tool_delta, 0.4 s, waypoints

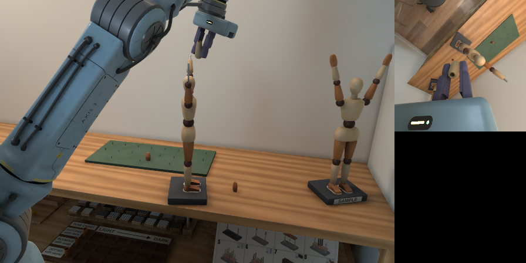R 2 86 818, -31 95 0, -71 -24 66, 17. Camera 541, 1 34 94, 100 -2 0

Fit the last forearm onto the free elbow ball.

R505519500499499500495
